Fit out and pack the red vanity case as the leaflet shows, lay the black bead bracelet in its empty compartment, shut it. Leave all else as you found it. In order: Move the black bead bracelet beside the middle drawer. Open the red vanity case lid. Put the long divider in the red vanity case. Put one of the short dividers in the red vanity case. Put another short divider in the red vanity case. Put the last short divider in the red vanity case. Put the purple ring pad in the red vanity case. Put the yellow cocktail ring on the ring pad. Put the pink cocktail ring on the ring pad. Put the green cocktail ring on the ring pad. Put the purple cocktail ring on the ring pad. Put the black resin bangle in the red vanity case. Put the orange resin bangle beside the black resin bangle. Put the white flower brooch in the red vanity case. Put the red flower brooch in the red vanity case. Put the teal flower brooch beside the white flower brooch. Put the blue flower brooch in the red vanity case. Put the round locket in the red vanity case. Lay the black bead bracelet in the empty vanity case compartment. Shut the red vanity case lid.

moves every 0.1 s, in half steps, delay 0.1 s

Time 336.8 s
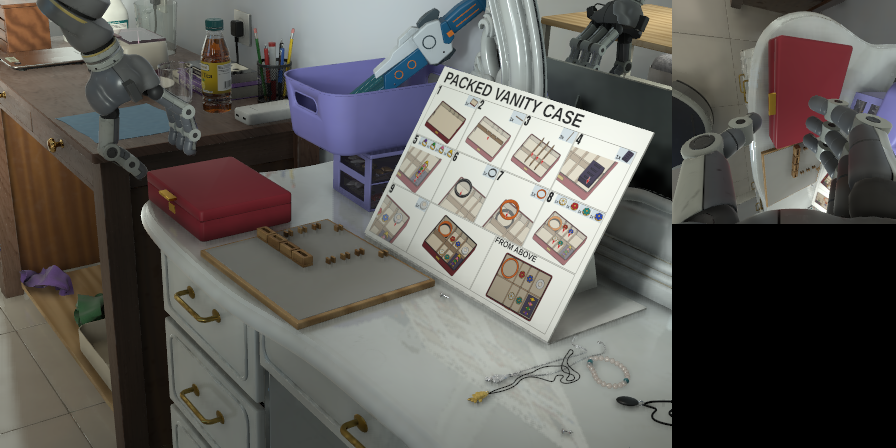C523 R428622611536590524576457548060t500457676i530541678m500541678r470541678e382487533

hold
hold
hold
hold
hold
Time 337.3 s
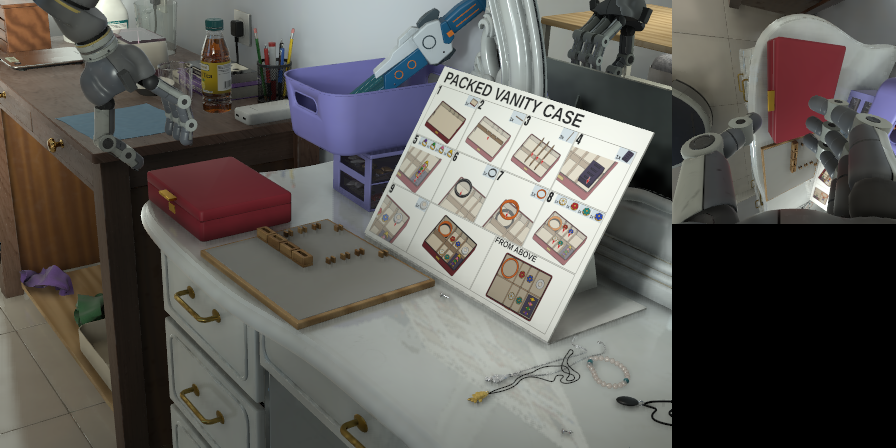C523 R427619610537590523576456548060t500457676i530541678m500541678r470541678e381485530

hold
hold
hold
hold
hold
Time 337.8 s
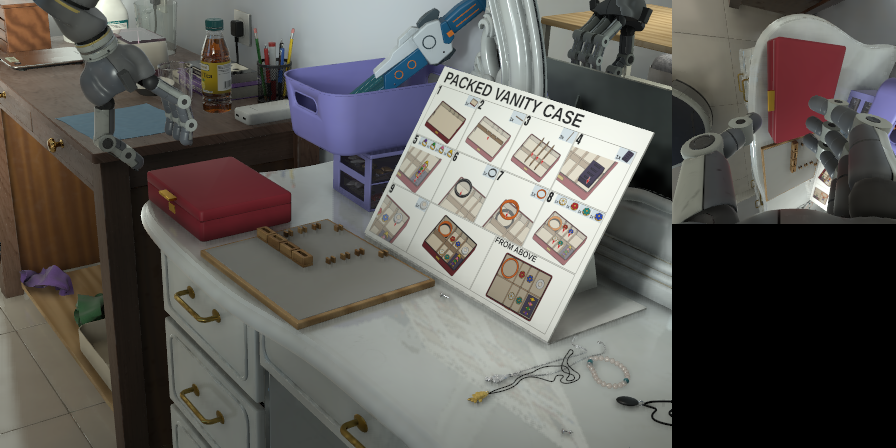C523 R427619610537590523576456548060t500457676i530541678m500541678r470541678e381485530

hold
hold
hold
hold
hold
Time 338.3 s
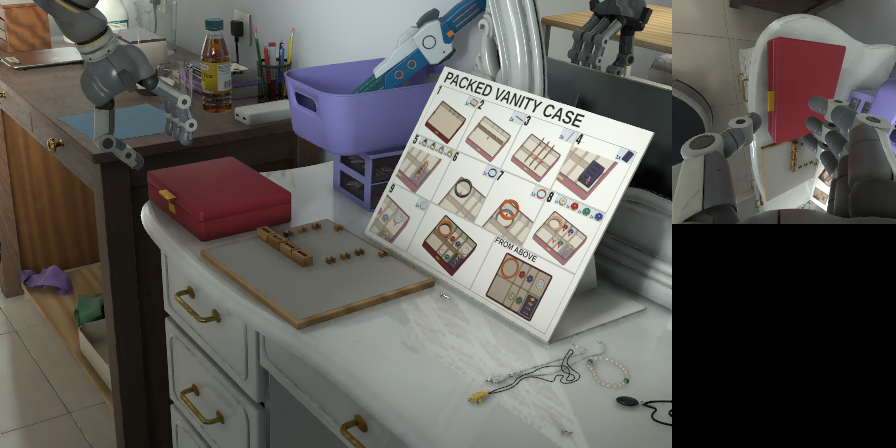C523 R427619610537590523576456548060t500457676i530541678m500541678r470541678e381485530

hold
hold
hold
hold
hold
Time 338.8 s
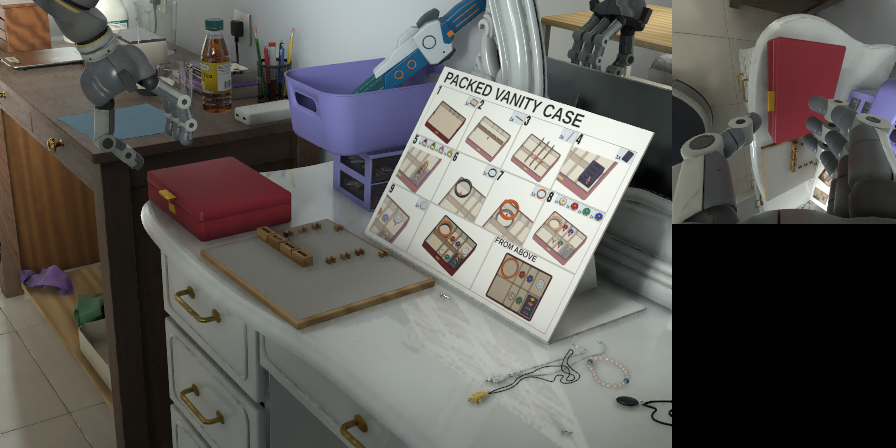C523 R427619610537590523576456548060t500457676i530541678m500541678r470541678e381485530

hold
hold
hold
hold
hold
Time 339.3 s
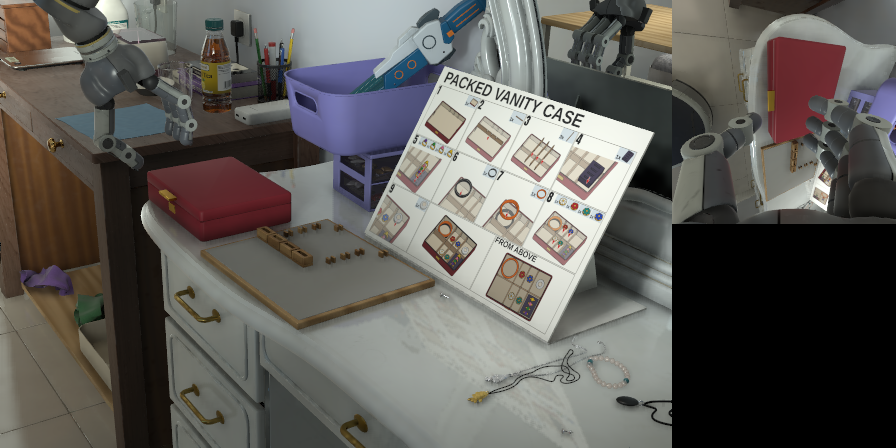C523 R427619610537590523576456548060t500457676i530541678m500541678r470541678e381485530

hold
hold
hold
hold
hold
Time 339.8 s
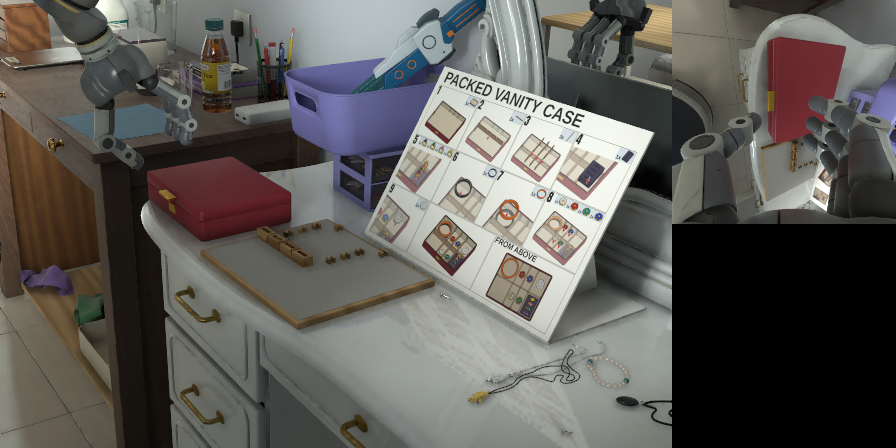C523 R427619610537590523576456548060t500457676i530541678m500541678r470541678e381485530

hold
hold
hold
hold
hold
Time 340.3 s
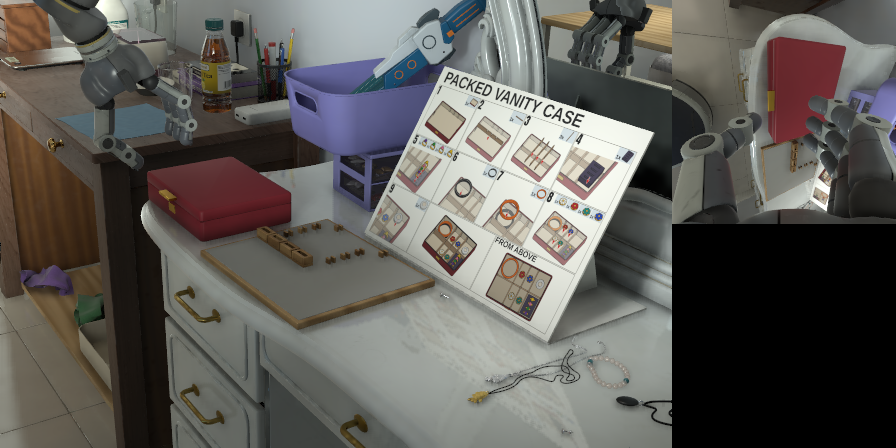C523 R427619610537590523576456548060t500457676i530541678m500541678r470541678e381485530

done
